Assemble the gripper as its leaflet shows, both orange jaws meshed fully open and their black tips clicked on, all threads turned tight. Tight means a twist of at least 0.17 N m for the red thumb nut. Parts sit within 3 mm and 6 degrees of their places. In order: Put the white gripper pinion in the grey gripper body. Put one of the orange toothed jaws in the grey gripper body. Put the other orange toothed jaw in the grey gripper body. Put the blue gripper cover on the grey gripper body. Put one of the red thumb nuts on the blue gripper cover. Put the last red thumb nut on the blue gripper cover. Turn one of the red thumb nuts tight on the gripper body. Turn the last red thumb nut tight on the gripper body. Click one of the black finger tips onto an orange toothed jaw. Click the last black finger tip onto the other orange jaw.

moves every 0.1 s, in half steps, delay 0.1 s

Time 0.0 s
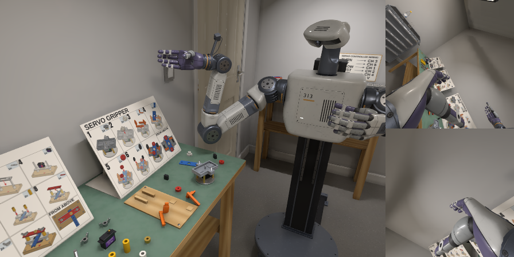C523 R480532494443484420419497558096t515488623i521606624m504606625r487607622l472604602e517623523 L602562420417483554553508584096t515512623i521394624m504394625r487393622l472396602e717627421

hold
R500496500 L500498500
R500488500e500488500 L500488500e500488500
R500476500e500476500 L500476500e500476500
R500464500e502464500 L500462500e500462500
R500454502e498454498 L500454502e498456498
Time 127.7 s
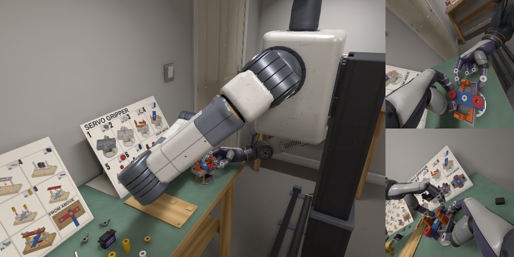C523 R519637473428526436434499575045t516518624i524575625m507581625r490542557l478541552e646600491 L504630472501600499495499400027t515474624i524432625m507432625r490460566l478461559e474586371

L500498502501388504500
L498498502501394504500
L500498502500426502500
L500500500500464502500
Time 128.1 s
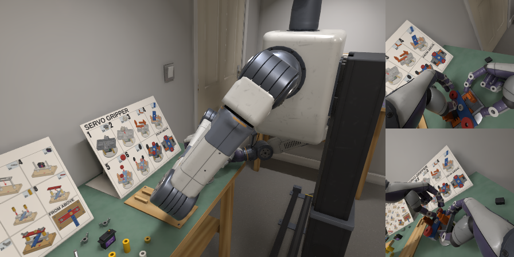C523 R519637473428526436434499575045t516518624i524575625m507581625r490542557l478541552e646600491 L504629472501600500564499423027t515474624i524432625m507432625r490460566l478461559e490601377

hold
hold
hold
L503508504498484500500
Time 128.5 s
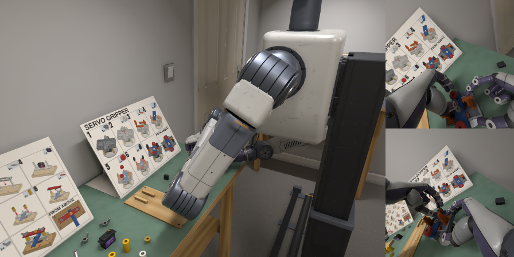C523 R519637473428526436434499575045t516518624i524575625m507581625r490542557l478541552e646600491 L504629472500600500575500434027t515474624i524432625m507432625r490460566l478461559e494604380

L503514504500472500500t500496500i500505500m500504500
L502514502500478500500
L498506500500494500500t500496500i500505500m500504500
L498502500500504500500t499500500i500501500m499500500
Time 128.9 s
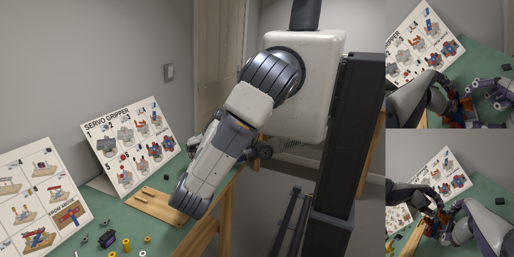C523 R519637473428526436434499575045t516518624i524575625m507581625r490542557l478541552e646600491 L505631473500600500583500444021t515471624i524436625m507435625r490460566l478461559e498607383

Rt500507499r500500501l500500501 L498500500500514500500t500495499i500502499m500502499r500500499
L500500500500550500500t500493498i499503499m500502499r500500497l501500497
L498500500500588500500t500495498i499502499e422446444
L498500498500612500500t500494498i499503499m500502499r500500497
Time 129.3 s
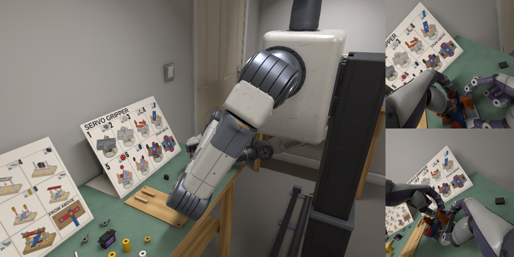C523 R519637473428526436434499575045t516518624i524575625m507581625r490542558l478541553e646600491 L505632473500600500575500433018t515470624i524437625m506436624r490460565l478461558e495605380

L498500498500618500500t500493498i500504499m500503499r500500497l500500498
Ri499500500 L498500500500618498500t500491498i500505499l500499498
L498500500502618498500t500490498m500504499r500500497l501499498
L498500500501612496500t500489498i499506499m500505499r500500497l501499498
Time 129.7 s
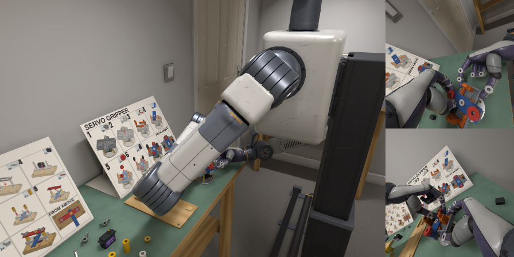C523 R519637473427526436434499575045t516518624i524576625m507581625r490542558l478541553e646600491 L505632472499600499507499400017t516469624i524438625m506437624r490460561l479460555e477590371

Rt501507499 L498498500502606498500t500488496i499506498l500499498
L498500502500602498500t500488496r500499498l500500498e452432555
L498500502500602498500t500487496i499507498m499506498l500499498
L498500502500606498500
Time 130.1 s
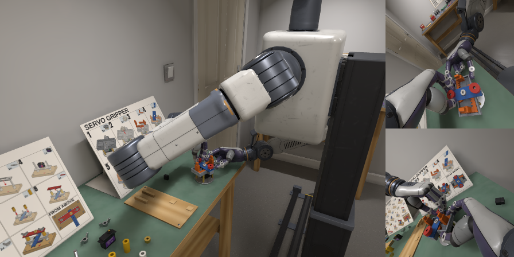C523 R519637473427526436434499575045t516518624i524576625m507581625r490542558l478541553e646600491 L504632472499600500439499421016t515469624i524439625m506437625r490460558l479459552e465575377

L500500502500612498500r499499499l500499499
L500500502500616498500
L502500502500618498500
L502498502498620498500r500498499
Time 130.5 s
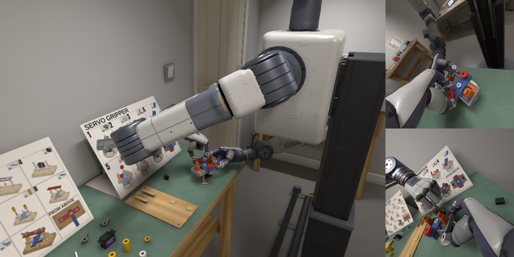C523 R519637473427526436434499575045t516518624i524576625m507581625r490542558l478541553e646600491 L504632472499600500402499482016t515469624i524439625m506438625r490459557l478458551e464571393

L502498502498620500500e523474614
L502498502498618500500e522460610
Ri498499500m500493498r500500499 L502500502498618500500
Rm500492498 L502498502498602500500t500492498i499503499m500503499
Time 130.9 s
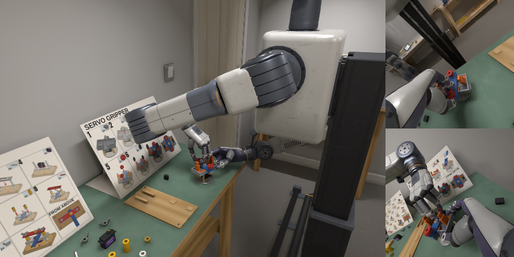C523 R519637473427526436434499575045t516518624i524576625m507581625r490542558l478541553e646600491 L504632472500600501418499557016t515469624i524439625m506438625r490457556l478458551e467566414

Rm500493499 L502498502498562500500t500499500i500501500m500501500
Rt500508499l501500499 L502496500498520500500t500502500i500498500m500498500
L502490498500486500500t499504500i500496500m500496500e493492493
L500486500500456500500
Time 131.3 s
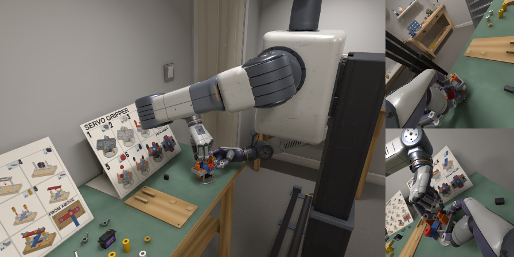C523 R519637473427526436434499575045t516518624i524575625m507580625r490542558l478541553e646600491 L504631473500600500452500588019t516471624i524438625m506437625r490457556l478458551e471563423

L500490500500422500500i500498500
L500498500500400500500i500498500m500499500r500502502l500501502
L498502498500390500500i500498500m500499500r500501504l500501503e471520410
L498500498502390500500r500503504l501502506
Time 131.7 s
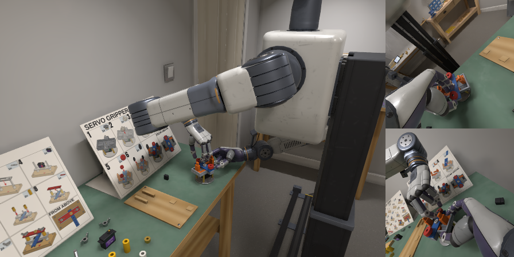C523 R519637473428526436434499575045t516518624i524575625m507580625r490542557l479541552e646600491 L505630473499600500418500558025t515474624i524434625m506434625r490457556l478458551e467565415

L498500500502390498500m501499500r500501505l500501504
Rt501507499i499500500m500494499l500500501 L500500500502390498500r500500504l500500503e483512397
L500500500502390500500r500500504l500500502
L500500500500390500500r500500502
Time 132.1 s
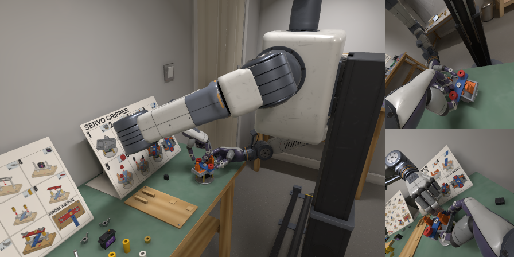C523 R519637473428526436434499575045t516518624i524575625m507580625r490542557l479541552e646600491 L504630473500600499401500488027t515474624i524433625m506433625r490459562l478460557e463568396

L502500500502392500500r500500502l500500501
L502500500502394500500r500500502l500500501e525546417
L504500499502394500500e558594421
L500502500502390500500e575608437
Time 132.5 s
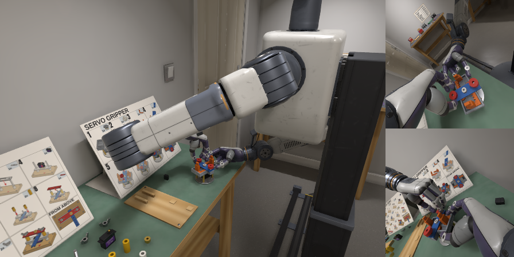C523 R519637473428526436434499575045t516518624i524576625m507581625r490542558l478541553e646600491 L504629473500600499434499425027t515474624i524433625m507433625r490460565l478460558e463570379

Rt501508499i499499500m500493498l500500499 L498502500500388502500l501501501
L498500502500388502500
L500500502500388502500
L498500502501388504500
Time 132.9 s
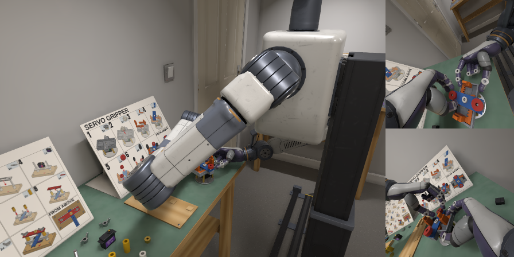C523 R519637473428526436434499575045t516518624i525576625m507581625r490542557l478541552e646600491 L505630472501600499503499400027t515474624i524433625m507433625r490460566l479461560e476589371

Ri498499500 L498500502501390504500
Rr499501499 L500498502500404502500
L502498500498442502500
hold
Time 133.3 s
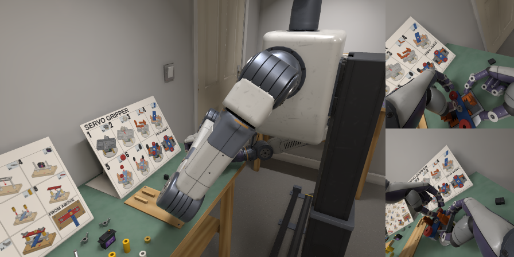C523 R519637473428526436434499575045t516518624i524575625m507581625r490542557l478541552e646600491 L504630473501600501568500426027t515474624i524433625m507433625r490460566l479461560e493604378

hold
hold
L498510500500484500500
L498516500500472500500t500495500i500505500m500504500
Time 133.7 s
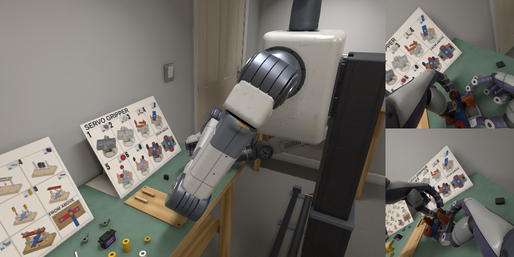C523 R519637473428526436434499575045t516518624i524575625m507580625r489543557l478541552e646600491 L504629472500600500575500434027t515474624i524433625m507433625r490460566l479461560e496605381

L500516500500478500500
L500506500500494500500i500505500m500504500
L498502500500504500500i500501500m499500500
L498500500500514500500t500494498i499502499m500501499r500500498l500500498e482490491
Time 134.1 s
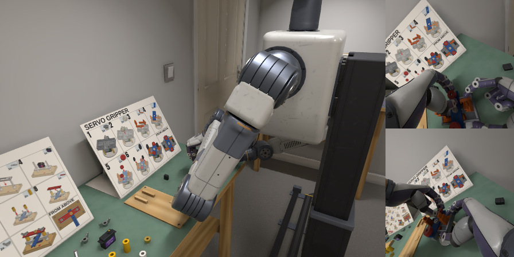C523 R519637473428526436434499575045t516518624i524575625m507580625r489543557l478541552e646600491 L504632473500600500583500444019t515470624i524437626m507436625r490460566l479461560e499608382

L498502500500550500500t501491497i499504498m500503498r500500497
L498500500500588500500m500503499l501500497
L498500498500612500500t500491498i500504499m500503499r500500497e405426439
L500500498500618500500t499490497i499505499m500504499r500500497l501499497
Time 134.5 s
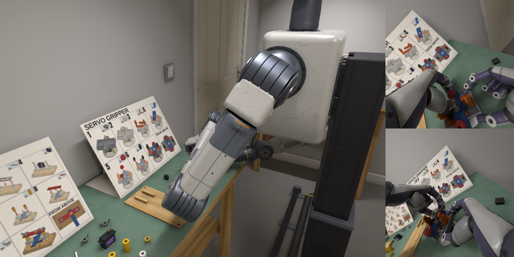C523 R519637473428526436434499575045t516518624i524576625m507581625r489543557l478541552e646600491 L504632473500600499562499421017t516469624i523437625m506437624r490460564l479461557e492603377

L500500500502618498500t499489497r500500497
L500500502502618498500t499489497i499507498m500506498r500500497l500500498
L498500500502614498500r500500497l500500498
L498500500502608498500l500500498
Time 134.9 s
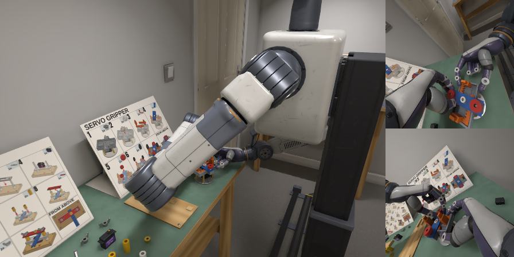C523 R519637473427526436434499575045t516518624i524575625m507580625r489543557l478541552e646600491 L504632472499600499487499401016t516468624i523437625m506437624r490460560l479460554e474586371

L498500500500606498500
L500498502500608498500r499499498l500499498
L500500502500610498500
L500500500500614498500
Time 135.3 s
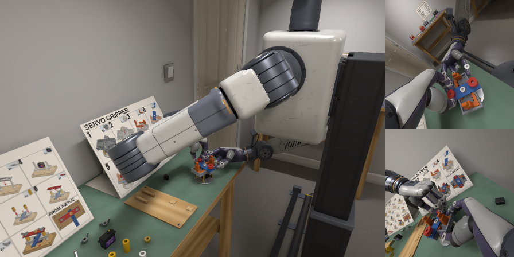C523 R519637473427526436434499575045t516518624i524575625m507580625r489543557l478541552e646600491 L504632472499600500425499434016t516468624i524437625m506437624r490460558l479460552e465574381

L500500500500616498500r500498499l500499499e503482605
L500500500498618498500
L500500502498618500500
L502500502500618500500e520470608
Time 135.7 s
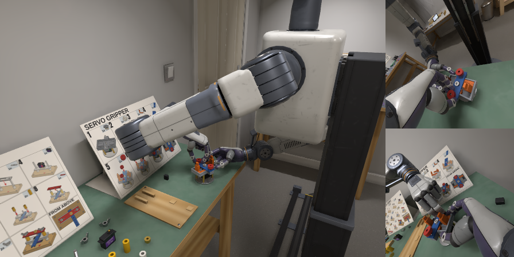C523 R519637473428526436434499575045t516518624i524575625m507580625r489543557l478541552e646600491 L504632472500600500400500507016t516468624i524438625m506437624r490458556l478458551e465571400

L502498500500618500500
L500498500498616500500i499504499e526464593
L500498500498592500500t500494498i500502499m500502499
L500498500498550500500t500501500i500499500m500499500
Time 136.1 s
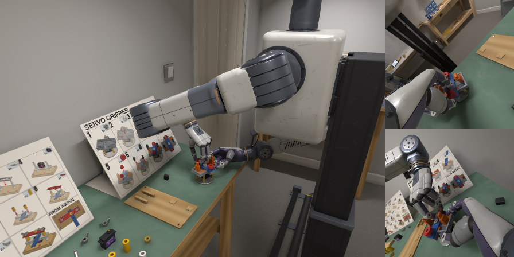C523 R519637473428526436434499575045t516518624i524575625m507580625r489543557l478541552e646600491 L504632472500600500435500576016t516469624i524439625m506437624r490458556l478458551e469565419

L500494500500508502500t500502500i500498500m500498500
L500488498500478502500t500503500i500496500m500497500
L500488500500448500500i500497500
L500494500500418500500e476512441
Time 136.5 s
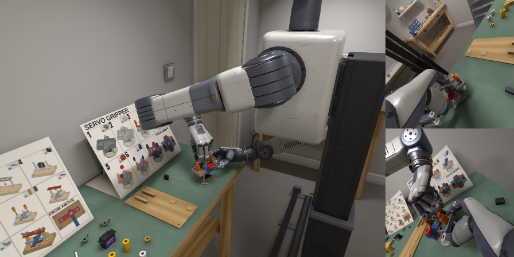C523 R519637473428526436433499575045t516518624i524575625m507580625r489543557l478541552e646600491 L504631472500600500448500585021t516471624i524436625m506435624r490458556l478458551e470563422

L498500500500398500500t500501500i500499500m500499500r500500503l500501503
L498500500500390500500t499501500i500498500r500501504
L500500500502388500500m500499500r500503504l501502506e475518401
L498500500502388500500i500499501m500499501r500501505l500501503
